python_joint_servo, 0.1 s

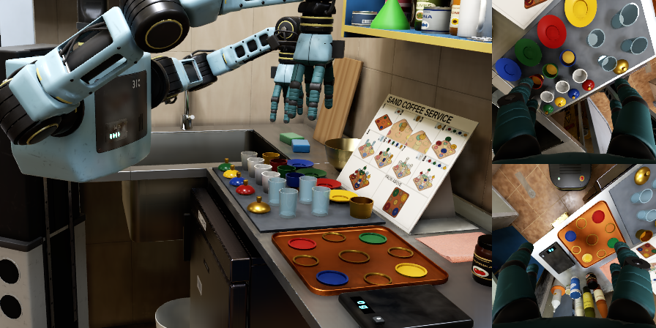R joints 130 -7 -117 47 139 -98 -42, 499 38 333, 0 0 -100, 0 100 0, 112, tips 19 -66 131, 19 66 131, -19 66 131, -19 -66 131. L joints -65 79 91 111 -85 116 -80, 323 495 227, 0 0 -100, 0 -100 0, 112, tips 19 66 131, 19 -66 131, -19 -66 131, -19 66 131. Torso joints 737. Base. Camera 763 -1051 526, -32 91 -27, 94 34 3
right.servo_j([2.275, -0.124, -2.034, 0.824, 2.433, -1.705, -0.733])
right.gripper.move(0.112)
right.move_thumb(0.019, -0.066, 0.131)
right.move_index(0.019, 0.066, 0.131)
right.move_middle(-0.019, 0.066, 0.131)
right.move_ring(-0.019, -0.066, 0.131)
left.servo_j([-1.133, 1.373, 1.584, 1.931, -1.491, 2.016, -1.391])
left.gripper.move(0.112)
left.move_thumb(0.019, 0.066, 0.131)
left.move_index(0.019, -0.066, 0.131)
left.move_middle(-0.019, -0.066, 0.131)
left.move_ring(-0.019, 0.066, 0.131)
torso.move(0.737)
base.move(0.000, 0.000, 0.000)

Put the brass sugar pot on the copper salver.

right.servo_j([2.280, -0.115, -2.033, 0.839, 2.434, -1.701, -0.730])
left.servo_j([-1.131, 1.372, 1.587, 1.938, -1.489, 2.019, -1.385])
base.move(0.001, 0.014, -0.023)
